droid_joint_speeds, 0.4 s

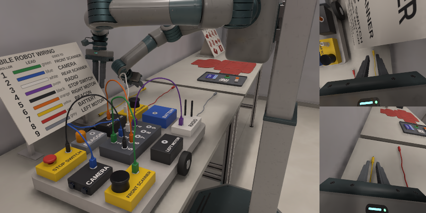R joints 76 -10 -127 42 76 -100 -32, 680 -138 44, 1 -79 -62, -100 -1 0, 25. L joints 91 32 -105 85 86 -83 -36, 678 242 158, 0 17 -99, 100 0 0, 25. Torso joints 832. Base. Camera -110 1161 542, 41 -82 -39, -89 -45 0

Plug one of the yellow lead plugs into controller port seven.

[-0.05, 0.11, -0.01, 0.05, -0.07, 0.08, 0.01, 0.81, 0.00, 0.00, 0.00, 0.00, 0.00, 0.00, 0.00, 0.81, 0.000, 0.000, 0.000, 0.000]
